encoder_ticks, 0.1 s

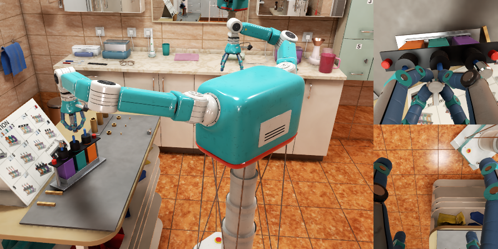R joints 86 76 -54 112 -70 105 149, 391 -299 319, 0 0 -100, 0 100 0, 126, tips 0 -73 123, 72 0 123, 0 72 123, -72 0 123. L joints 92 95 -94 82 -72 86 156, 427 573 233, -1 0 -100, -89 46 1, 15, tips 0 13 123, 14 0 123, 0 -15 123, -15 0 123. Torso joints 494. Base. Camera -766 980 868, 68 -57 -47, -64 -77 0
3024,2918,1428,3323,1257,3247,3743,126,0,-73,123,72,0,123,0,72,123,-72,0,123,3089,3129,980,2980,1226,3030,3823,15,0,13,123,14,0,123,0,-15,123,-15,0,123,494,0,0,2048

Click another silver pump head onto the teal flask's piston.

3024,2918,1428,3323,1258,3247,3743,126,0,-73,123,72,0,123,0,72,123,-72,0,123,3075,3113,976,2944,1230,3019,3855,1,0,-4,113,-11,0,107,0,11,106,11,0,106,494,0,0,2048
